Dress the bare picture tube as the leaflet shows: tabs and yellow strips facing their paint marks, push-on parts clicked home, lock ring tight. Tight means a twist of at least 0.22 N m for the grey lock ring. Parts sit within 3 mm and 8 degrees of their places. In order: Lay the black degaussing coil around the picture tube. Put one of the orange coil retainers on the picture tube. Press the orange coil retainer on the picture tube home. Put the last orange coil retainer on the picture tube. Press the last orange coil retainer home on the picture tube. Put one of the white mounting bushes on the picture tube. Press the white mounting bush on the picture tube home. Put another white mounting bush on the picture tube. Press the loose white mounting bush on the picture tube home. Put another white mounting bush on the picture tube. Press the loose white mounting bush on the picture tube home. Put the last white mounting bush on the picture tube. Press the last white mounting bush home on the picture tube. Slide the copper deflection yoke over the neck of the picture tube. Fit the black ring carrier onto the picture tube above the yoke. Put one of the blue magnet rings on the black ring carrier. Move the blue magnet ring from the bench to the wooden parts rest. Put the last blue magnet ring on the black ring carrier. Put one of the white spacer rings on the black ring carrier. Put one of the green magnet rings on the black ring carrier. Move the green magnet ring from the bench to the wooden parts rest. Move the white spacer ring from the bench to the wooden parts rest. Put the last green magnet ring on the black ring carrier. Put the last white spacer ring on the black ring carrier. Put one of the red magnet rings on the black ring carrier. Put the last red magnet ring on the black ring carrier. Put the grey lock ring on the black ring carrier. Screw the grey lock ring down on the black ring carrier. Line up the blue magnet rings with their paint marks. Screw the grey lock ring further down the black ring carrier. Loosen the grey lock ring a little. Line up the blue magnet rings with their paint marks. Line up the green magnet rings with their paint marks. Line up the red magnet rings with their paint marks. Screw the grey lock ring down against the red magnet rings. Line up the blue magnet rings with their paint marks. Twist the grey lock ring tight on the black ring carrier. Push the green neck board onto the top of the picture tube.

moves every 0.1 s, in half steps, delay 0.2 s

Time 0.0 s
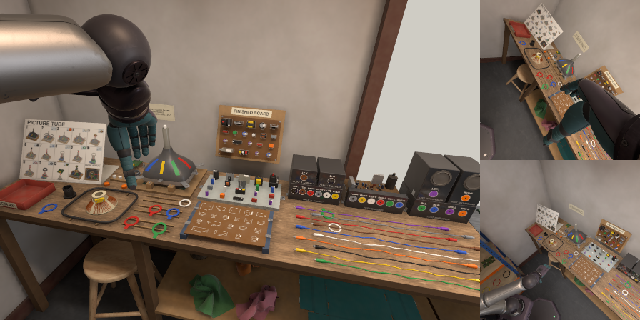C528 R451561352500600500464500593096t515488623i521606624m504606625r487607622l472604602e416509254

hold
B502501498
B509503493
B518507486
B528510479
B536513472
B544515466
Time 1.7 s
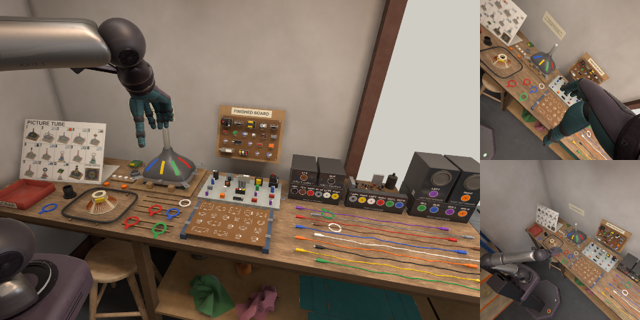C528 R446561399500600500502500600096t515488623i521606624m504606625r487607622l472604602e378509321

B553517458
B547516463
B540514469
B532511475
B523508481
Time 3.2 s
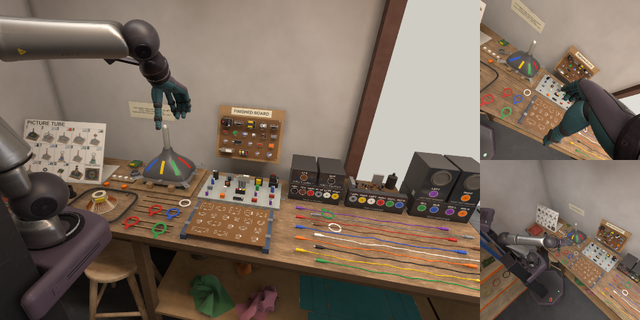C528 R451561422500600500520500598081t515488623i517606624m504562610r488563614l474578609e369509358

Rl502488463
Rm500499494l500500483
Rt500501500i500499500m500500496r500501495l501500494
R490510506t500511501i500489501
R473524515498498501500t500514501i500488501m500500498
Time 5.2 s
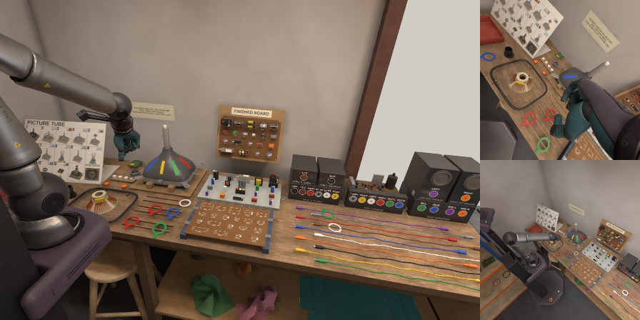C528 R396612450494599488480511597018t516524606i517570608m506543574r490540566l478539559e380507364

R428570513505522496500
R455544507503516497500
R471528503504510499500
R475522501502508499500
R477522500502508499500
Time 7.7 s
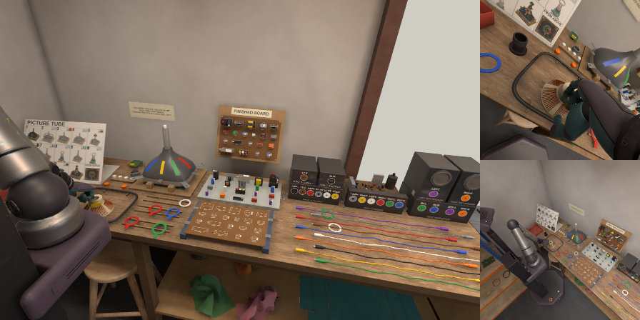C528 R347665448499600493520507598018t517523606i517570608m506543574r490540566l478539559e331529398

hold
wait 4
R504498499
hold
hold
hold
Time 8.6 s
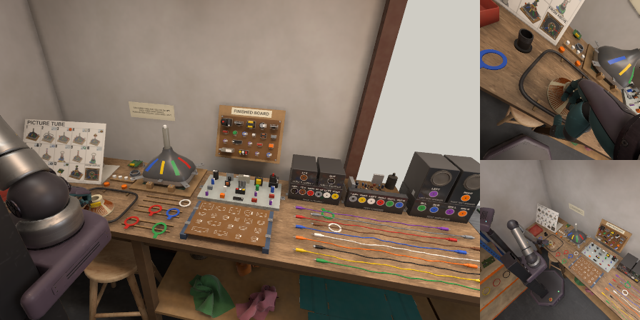C528 R346666447499600493520507598019t517523606i517571608m506543574r490540566l478539559e330530398

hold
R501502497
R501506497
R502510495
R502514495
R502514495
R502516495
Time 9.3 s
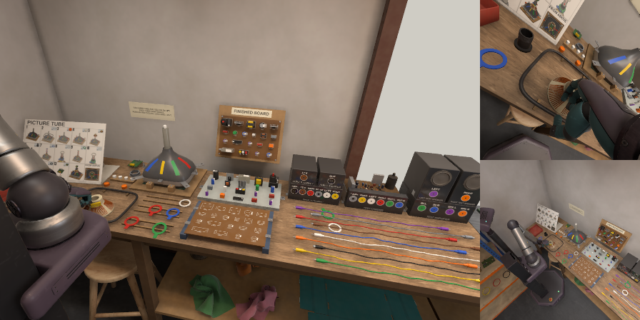C528 R346667447499600493520507598019t517523606i517571608m506543574r490540566l478539559e329531399

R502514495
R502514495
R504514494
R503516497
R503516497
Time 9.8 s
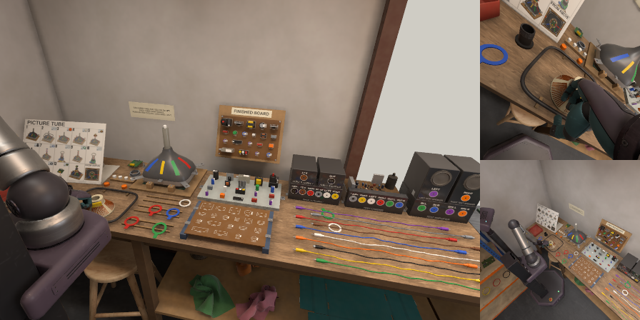C528 R346670446499600493520507598019t517523606i517571608m506543574r490540566l478539559e328533402

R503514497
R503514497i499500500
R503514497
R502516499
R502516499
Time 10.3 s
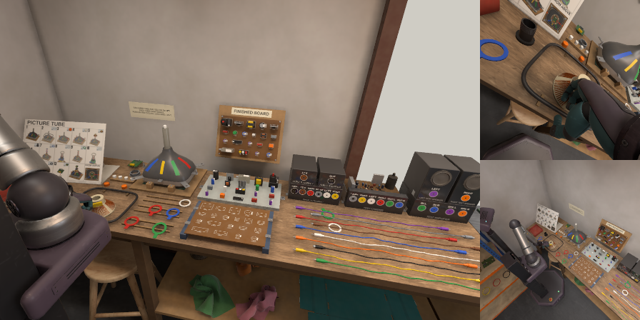C528 R347674445499600493520507598019t517523606i517571608m506543574r490540566l478539559e327536404

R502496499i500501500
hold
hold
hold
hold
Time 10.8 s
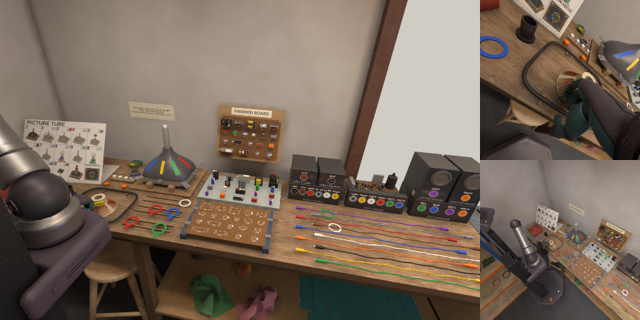C528 R347674445499600493520507598019t517523606i517571608m506543574r490540566l478539559e327536405

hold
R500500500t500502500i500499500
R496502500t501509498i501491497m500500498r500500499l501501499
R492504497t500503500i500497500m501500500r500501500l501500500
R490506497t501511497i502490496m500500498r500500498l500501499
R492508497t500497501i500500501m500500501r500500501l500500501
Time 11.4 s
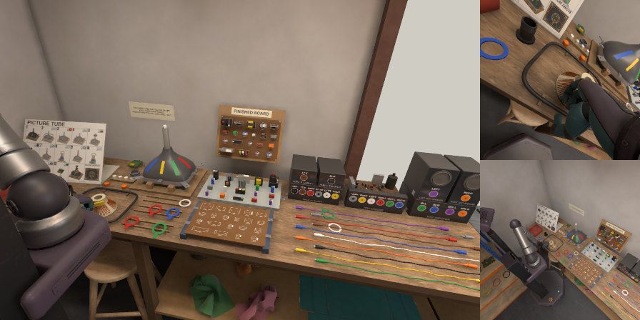C528 R346674445499600493520507598011t517529605i518566606m506543573r490540566l479539559e326537405

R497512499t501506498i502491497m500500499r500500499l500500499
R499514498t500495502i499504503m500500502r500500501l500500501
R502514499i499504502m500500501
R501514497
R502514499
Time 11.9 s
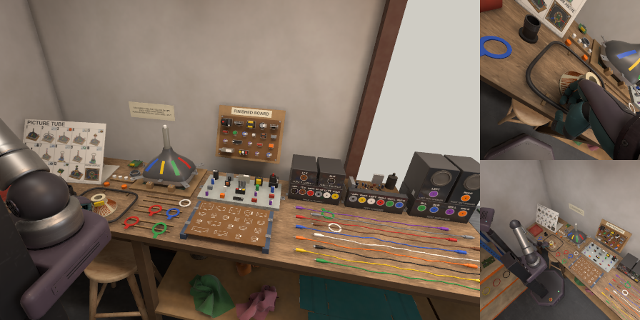C528 R345677445499600493520507598010t518529606i518565607m506543574r490540566l478539559e325539405

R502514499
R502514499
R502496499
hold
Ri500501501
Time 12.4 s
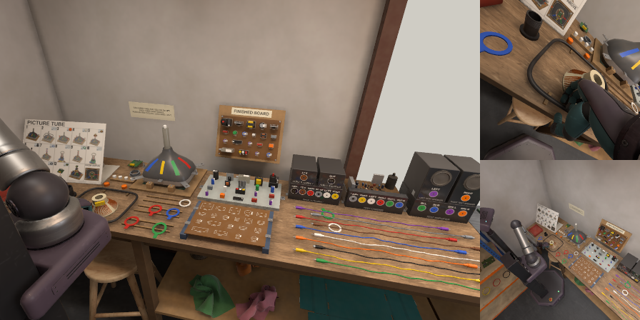C528 R345679445499600493520507598012t517527607i518566607m506543574r490540566l478539559e323541407

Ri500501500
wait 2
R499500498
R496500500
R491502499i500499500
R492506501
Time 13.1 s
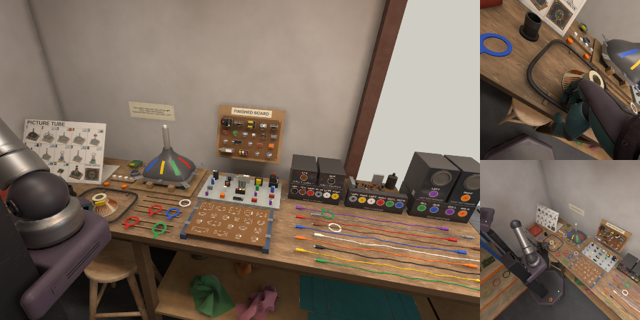C528 R345678445499600493520507598013t517527607i517568608m506543574r490540566l478539559e324540406

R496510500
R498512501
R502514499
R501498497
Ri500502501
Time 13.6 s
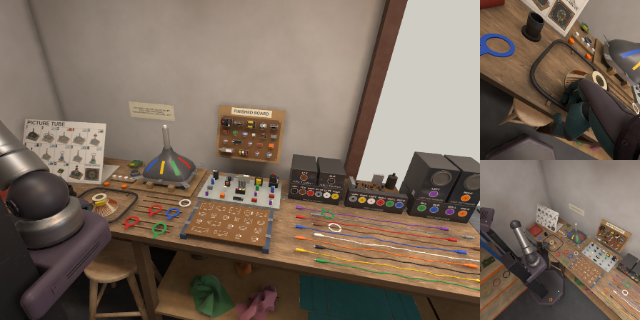C528 R344679446499600493520507598013t517527607i518566607m506543573r490540566l478539559e323542406

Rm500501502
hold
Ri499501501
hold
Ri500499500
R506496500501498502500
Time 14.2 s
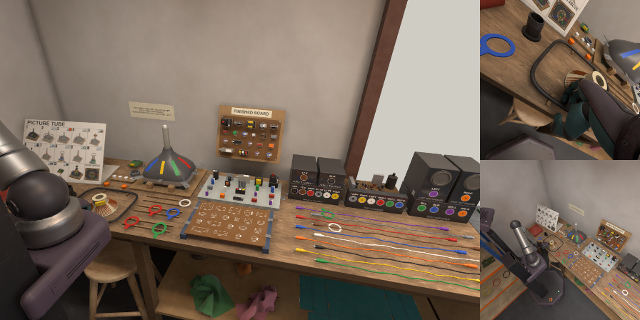C528 R343679445499600493520507598014t517527607i517568608m506544575r490540566l478539559e323541406

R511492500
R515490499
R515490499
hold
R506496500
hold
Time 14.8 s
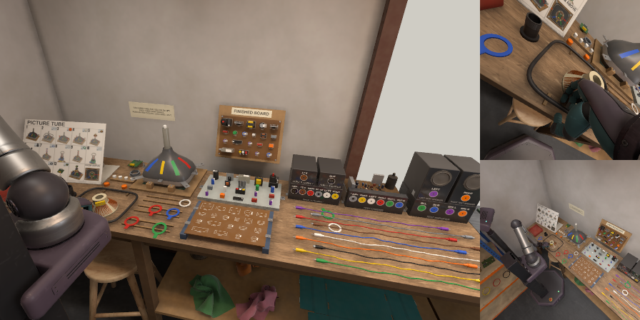C528 R345678445498600493519507598013t517527607i517567608m506544575r490540566l478539559e325540408

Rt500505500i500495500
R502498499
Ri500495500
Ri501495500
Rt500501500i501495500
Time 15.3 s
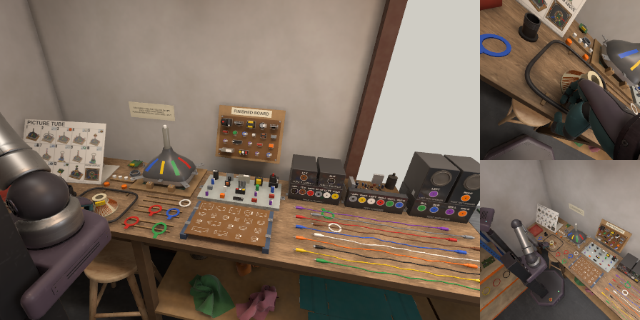C528 R346677446498600493519507598007t517531607i518563608m506544575r490540566l478539559e326539408

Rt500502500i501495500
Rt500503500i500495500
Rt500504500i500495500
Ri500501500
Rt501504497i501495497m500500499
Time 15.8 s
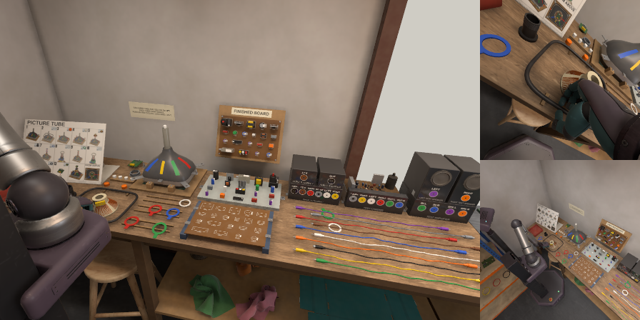C528 R346677446498600493519507598001t517534607i519556608m506544575r490540566l478539559e326539408

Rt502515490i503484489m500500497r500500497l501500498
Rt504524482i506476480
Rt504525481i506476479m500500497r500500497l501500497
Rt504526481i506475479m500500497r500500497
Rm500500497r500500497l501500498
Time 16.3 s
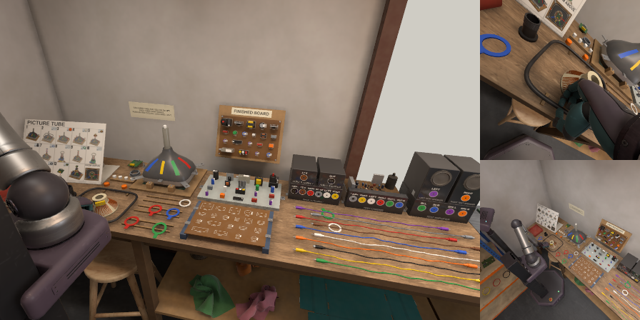C528 R346677446498600493519507598000t518537605i519554607m506544572r490540563l479539557e326539408

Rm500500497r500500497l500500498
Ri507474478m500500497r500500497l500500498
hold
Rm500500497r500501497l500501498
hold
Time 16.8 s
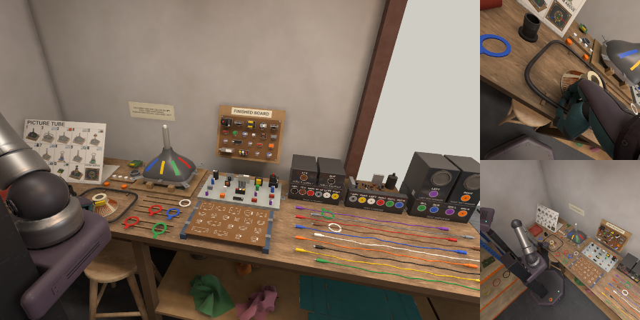C528 R346677446498600493519507598000t518538605i519555608m507544567r490540559l479539554e326539408

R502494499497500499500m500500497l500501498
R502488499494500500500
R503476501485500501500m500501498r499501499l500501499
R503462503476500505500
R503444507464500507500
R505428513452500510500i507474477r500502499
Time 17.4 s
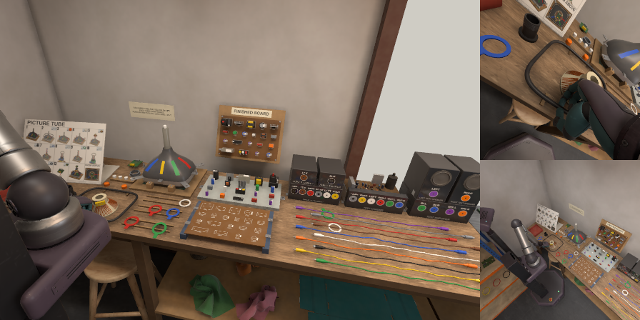C528 R346675446497599489519511597000t518538605i519555608m507545563r490541557l478541552e330535408

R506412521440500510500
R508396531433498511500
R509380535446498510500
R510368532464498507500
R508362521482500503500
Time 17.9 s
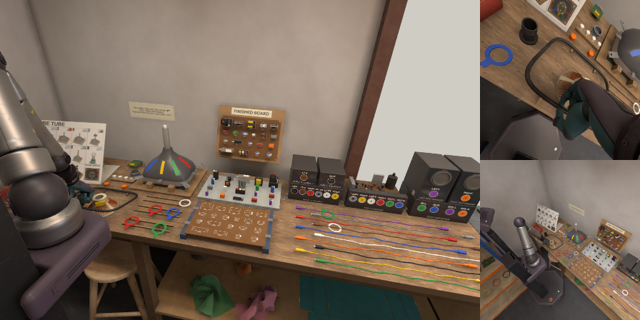C528 R346660448491589456517545587000t518538605i519555608m507545563r490543556l478542551e352521408

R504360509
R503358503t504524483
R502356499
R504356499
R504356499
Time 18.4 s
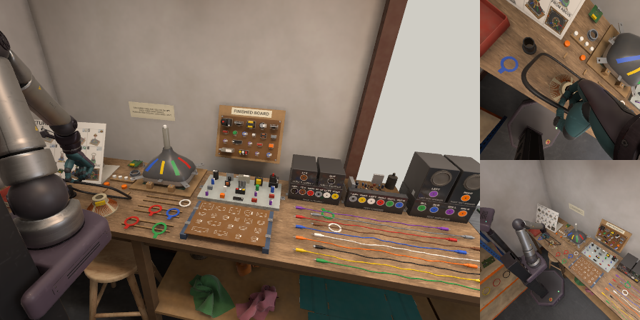C528 R347633451489583446516555582000t517538605i519555608m507545563r490543556l478542551e364511393

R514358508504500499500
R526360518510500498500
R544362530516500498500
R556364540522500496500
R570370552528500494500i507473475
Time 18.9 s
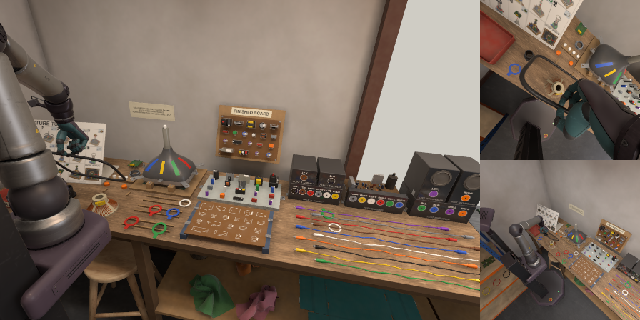C528 R349605453489585448517553583000t517538605i519555608m507545563r490543556l478542551e377507379

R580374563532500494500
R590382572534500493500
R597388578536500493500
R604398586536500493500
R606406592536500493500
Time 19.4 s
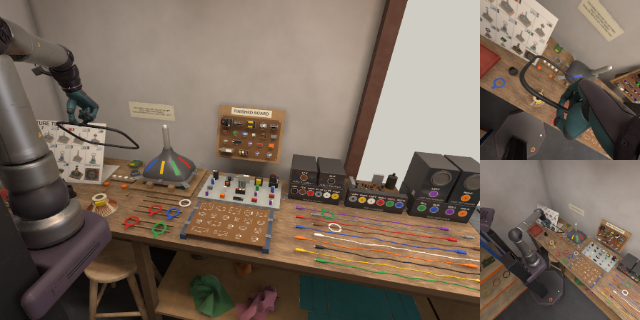C528 R364580465492593465518536592000t517538605i519555608m507545563r490543556l478542551e385506372

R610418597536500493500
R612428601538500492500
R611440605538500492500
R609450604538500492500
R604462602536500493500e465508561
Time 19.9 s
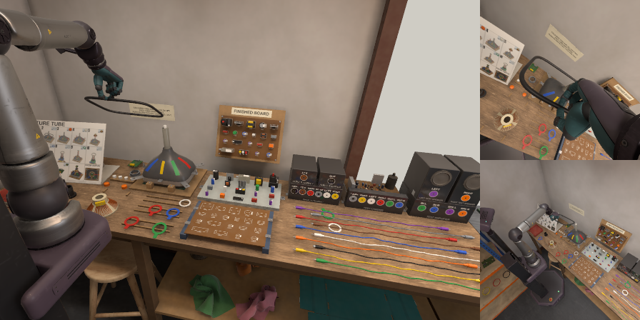C528 R385563485497599488520512597000t517538605i519555608m507545563r490543556l478542551e382506376

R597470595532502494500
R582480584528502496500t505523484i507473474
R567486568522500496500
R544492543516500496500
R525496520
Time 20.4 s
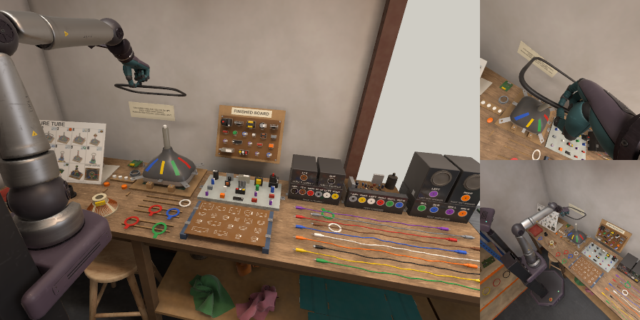C528 R404557505502600509520491598000t517538605i519555608m507545563r490543556l478542551e376508389

hold
hold
hold
R501514497504502500500
R501534497504506500500
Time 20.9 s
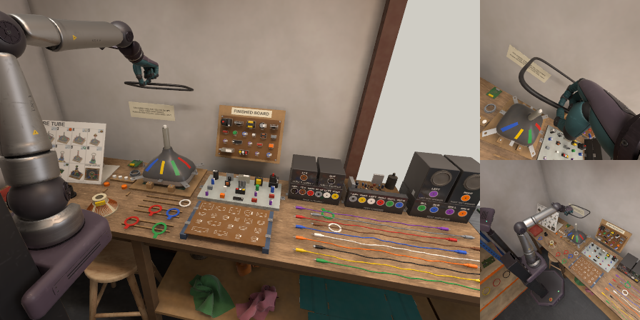C528 R409557509503599513520486597000t517538605i519555608m507545563r490543556l478542551e376509391

R501560497506510500500
R501582497507512497500
R501604497511514496500t504523486
R501620497514516497500
R500632496520512497500
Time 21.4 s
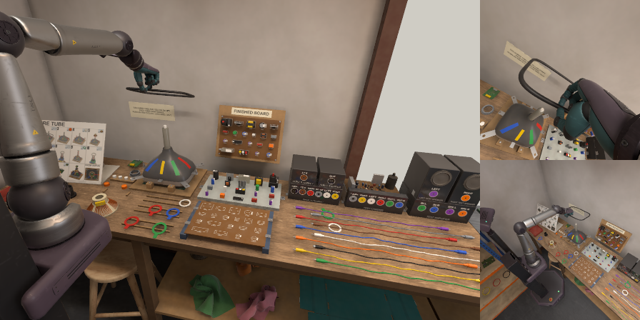C528 R409566510504599516524483595000t517538605i519555608m507545563r490543556l478542551e375509391

R500640496526506496500
R502638493532504494500
R503634490531502492500
R503632486531502492500e552514562
R501632485532500494500
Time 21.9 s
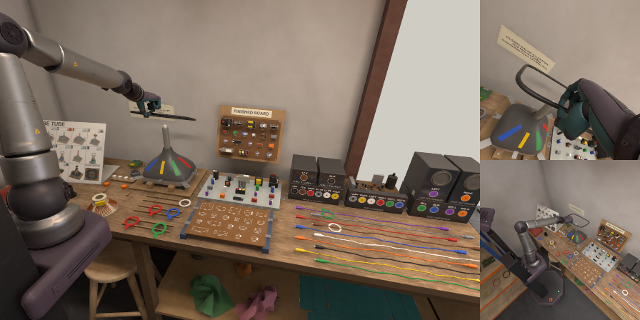C528 R409593510508595530529469590000t515538605i519555608m507545563r490543556l478542551e377510396

R497634482535500495500
R493634481535498495500t508523486i507473473
R495632481536500494500
R495628482538500494500
R498622484540500493500
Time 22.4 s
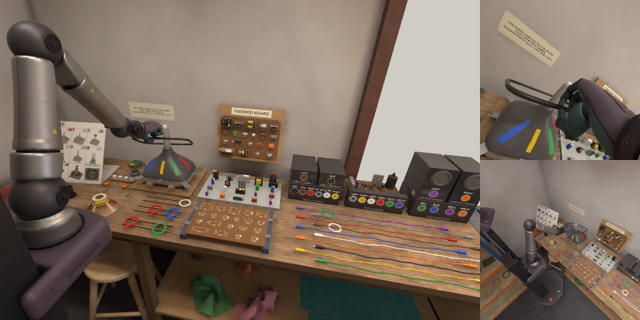C528 R409620508513586549528449582000t514538604i519555608m507545563r490543556l478542551e384518416

R498614484540500493500
R497604482538498492500
R497592480534498493500t509523487
R497580482530500495500
R499568481525500497500
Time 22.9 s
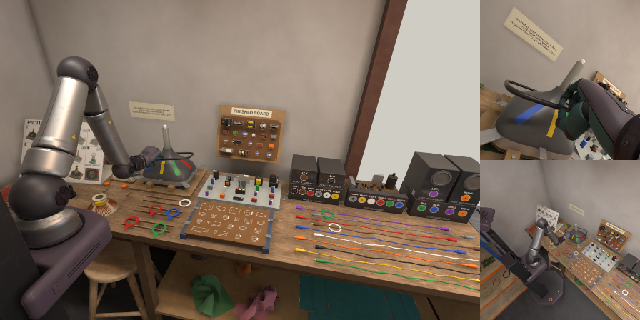C528 R408644506517571569525430567000t514538604i519555608m507545563r490543556l478542551e386543444

R499558485518500497500
R500548489514500497500
R500540494
R500536496506500500500
R500530496
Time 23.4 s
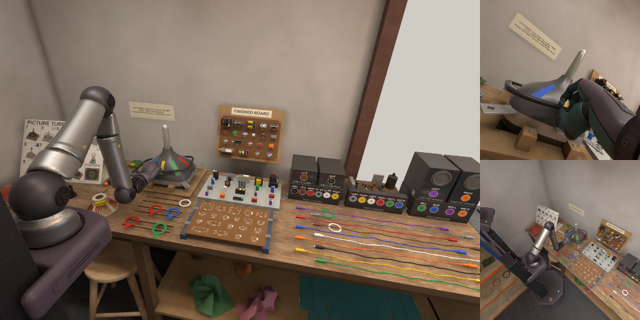C528 R408656504518560578523420556000t514538605i519555608m507545563r490543556l478542551e387562454

R502526495
R503518497
hold
Rt509523487i507474474
hold
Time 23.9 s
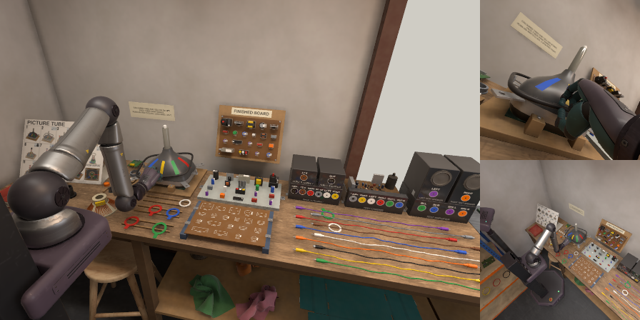C528 R407661504518558579522419554000t514538604i519555607m507545563r490543556l478542551e387568456

hold
R503494501
R503486501497500503500
R503476503494500507500
R504468505490502513500
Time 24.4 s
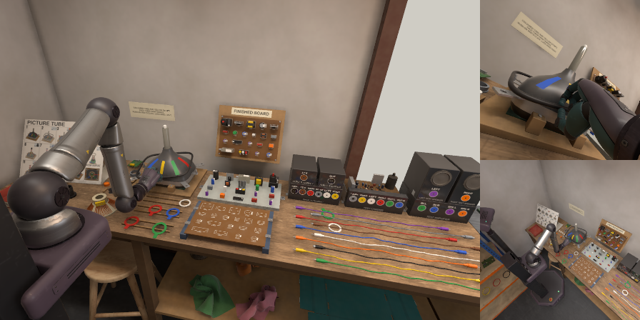C528 R407661504518559579523419555000t515538604i519555607m507545563r490543556l478542551e387567456

R505460507489502515500
R504456505489502517500
R503458503491500514500
R503464501492500512500
R502476499495500508500
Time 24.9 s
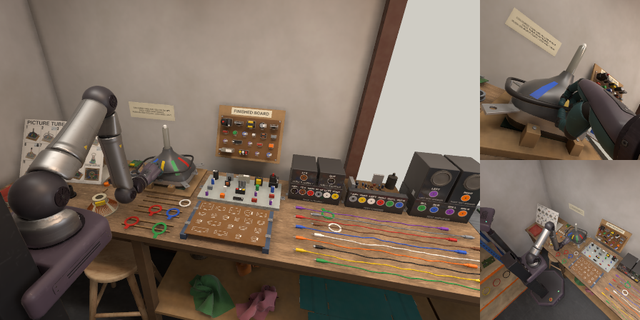C528 R408655505513565574530426560000t514538604i519555607m507545563r490543556l478542551e389555451

hold
hold
hold
hold
R499500498502508493500
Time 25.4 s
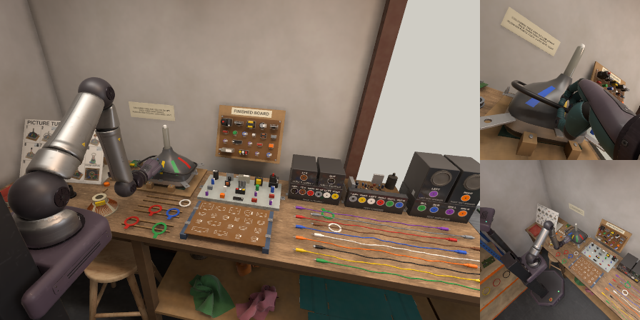C528 R408652505511568573533429562000t516538605i519555607m507545563r490543556l478542551e390551448

R497502497503516486500
R495508498505516485500
R496516495507510491500
R500524494510504494500
R502530493514502497500
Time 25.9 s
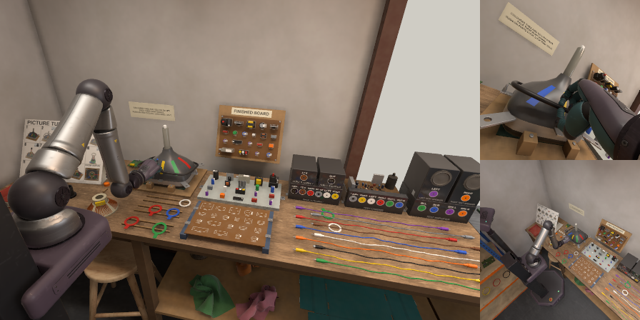C528 R407653505520566573532426558000t516538605i519555607m507545563r490543556l478542551e387553450

R500534494514500497500t509524487
R500534494
R500528494508500499500
R500522496
R500516496
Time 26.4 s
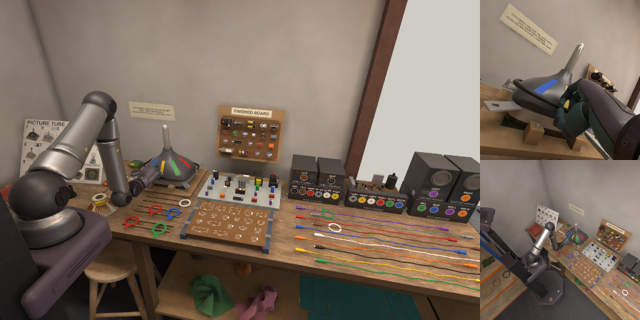C528 R407660504521560577531421553000t517538605i519555607m507545563r490543556l478542551e387564455

R501512497
hold
hold
hold
hold
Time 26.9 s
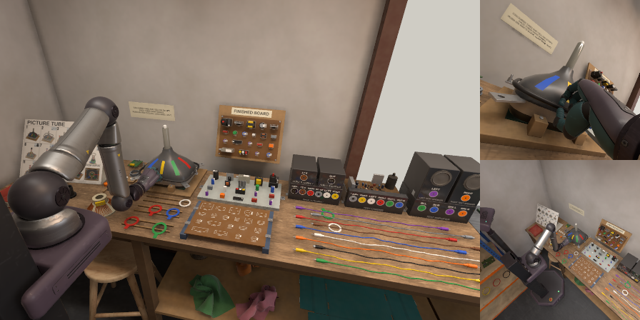C528 R407662504522559578531420552000t517538605i519555607m507545563r490543556l478542551e387568456

R503498497501496502500
R503498497501492502500
R505498496501490502500
R506500498500490500500
hold
hold
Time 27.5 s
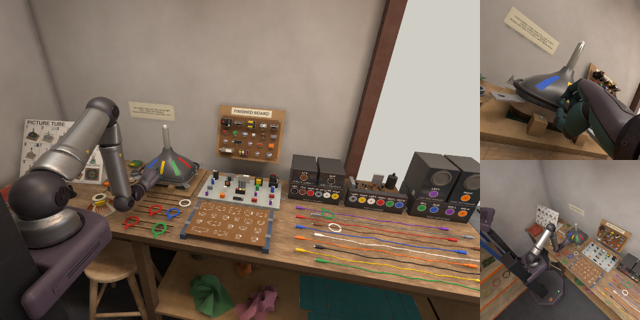C528 R407662504518559579529420553000t517537605i519555607m507545563r490543556l478542551e387568456

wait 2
R499498498
R497498499
R496498500
R496498500t506518491i506478482
Rt502506498i502491495
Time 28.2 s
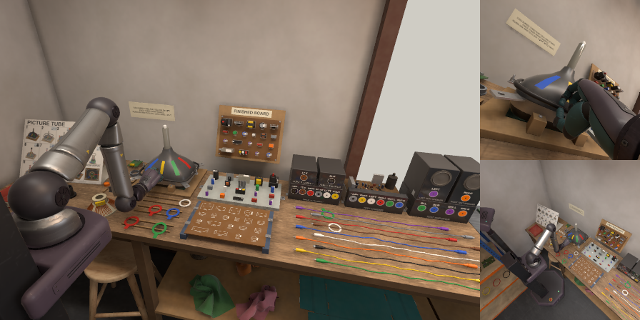C528 R407662504517559579528420554000t518538605i519555607m507545563r490543556l478542551e387568456

Rt500499500i500501500
Rt500497500i499503500
Rt500496500i498504499
Rt500497501
Rt500499500i499505500m500499503r500499502l500500502
